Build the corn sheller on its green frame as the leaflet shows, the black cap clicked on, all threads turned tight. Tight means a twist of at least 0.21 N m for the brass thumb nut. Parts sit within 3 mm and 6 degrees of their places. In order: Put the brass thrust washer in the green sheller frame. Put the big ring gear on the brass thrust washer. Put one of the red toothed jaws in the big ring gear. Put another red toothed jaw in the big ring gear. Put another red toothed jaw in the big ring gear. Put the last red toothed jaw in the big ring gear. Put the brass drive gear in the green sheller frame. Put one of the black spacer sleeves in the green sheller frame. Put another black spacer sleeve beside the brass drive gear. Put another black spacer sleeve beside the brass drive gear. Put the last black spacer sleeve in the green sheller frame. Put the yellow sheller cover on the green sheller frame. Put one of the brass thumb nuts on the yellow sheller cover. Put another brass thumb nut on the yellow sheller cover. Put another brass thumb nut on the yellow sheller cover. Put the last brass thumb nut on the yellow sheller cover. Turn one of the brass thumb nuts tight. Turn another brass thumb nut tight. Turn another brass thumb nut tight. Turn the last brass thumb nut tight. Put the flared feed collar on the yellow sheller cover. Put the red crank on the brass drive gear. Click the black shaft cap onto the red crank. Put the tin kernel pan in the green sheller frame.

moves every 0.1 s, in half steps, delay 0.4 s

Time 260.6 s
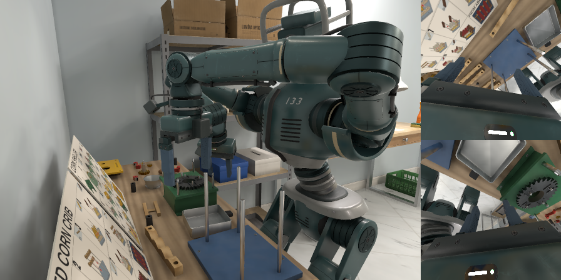C513 R506579458509594533405498532052e470500502 L488553383500600500557500582110e553497345

R499536502e502538501 L500536500e500538500
R500528500e503534502 L500528500e501536503
R500514500e503520502 L500514500e501522503
hold
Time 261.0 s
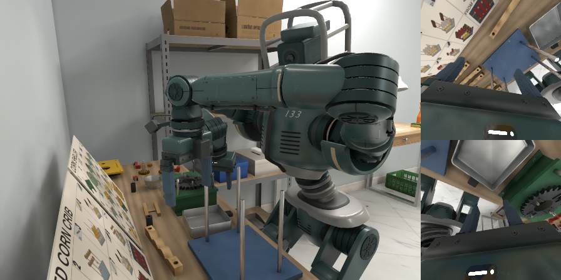C513 R506590458509594534405498532052e470510502 L488564383500600500557499582110e553506345

R500500500
hold
hold
R476486516502498501478
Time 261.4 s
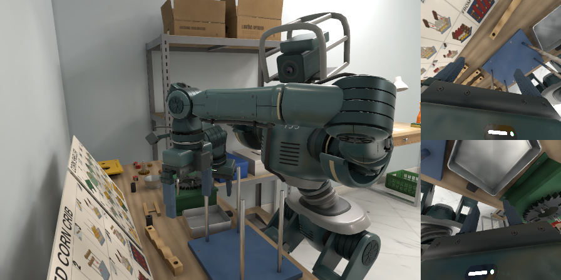C513 R506595458509594534405498532052e470516502 L487568383500600501557500582110e553513345

R452470534502498504500
R435460547502496504500
R424454553502494504500
R421450555502496504500
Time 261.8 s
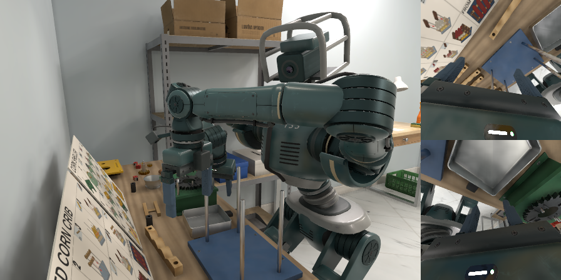C513 R506594458509594534405498532052e470516503 L488568383500600501557500582110e553513345

R420450557502496504500
R421452555502494504500e521494566
R420452557504494505500
R420454560504496505500
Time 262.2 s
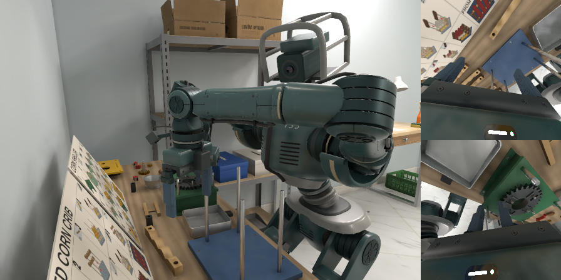C513 R491585469506593535404495529030e471514518 L488568383500600501557499582110e553513345

R421458562504496505500
R421464567504494505500e526494546
R423472571504494505500e529492545
R425478576503494507500e525508545
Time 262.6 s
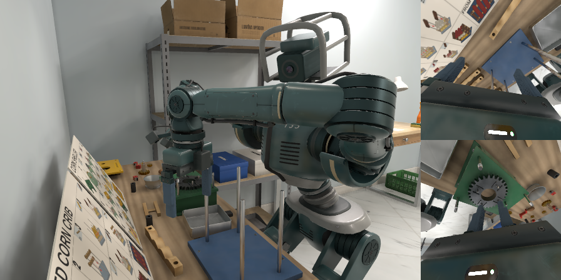C513 R473574481502593537404492526030e476514534 L488568383500600501557500582110e553513345

R427486580504494505500e520520545
R429490584504496505500e518524541
R432496583504496505500e517524538
R433498586504494505500e517522534
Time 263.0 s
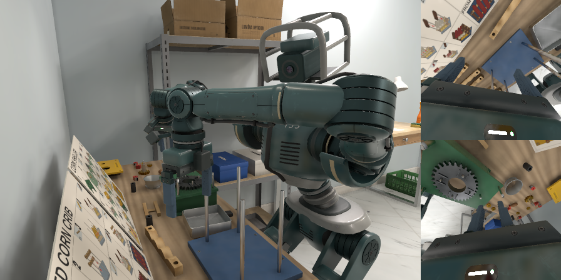C513 R456567496498592539403489522030e481514545 L488569383500600501557499582110e553513345

R432500587504494505500e515522530
R433500586503496507500e511526525
R433502586503496507500
R433506588504494505500
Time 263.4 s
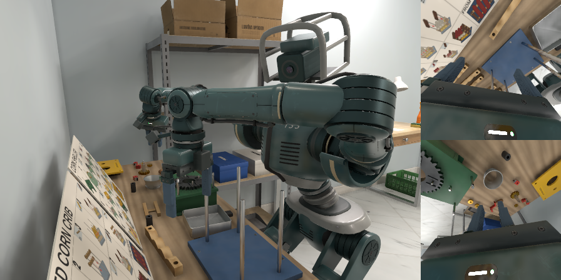C513 R441566515495591541403486518030e485519554 L488568383500600501557500582110e553513345

R436510588504494505500
R440520590504494505500
R444528590504494505500
R451536590504494505500
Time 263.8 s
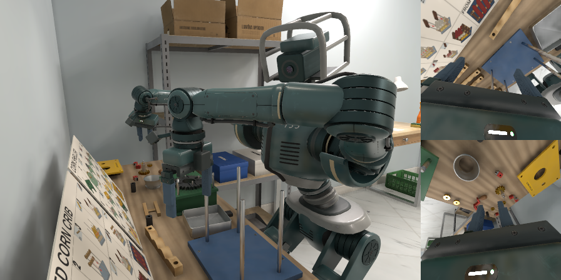C513 R427566534490590542403483515030e488525560 L488568383500600501557500582110e553513345

R455542587503494507500
R460550588505494508500
R463554585
R465556586504496505500e498530503
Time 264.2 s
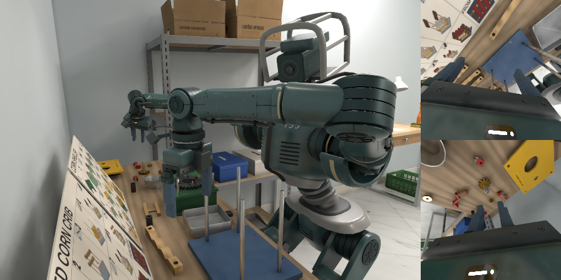C513 R415571554487589544402481510030e489529563 L488568383500600501557500582110e553513345

R465556586504494505500
R465558586504494505500
R464556583503494507500
R467552576503494507500
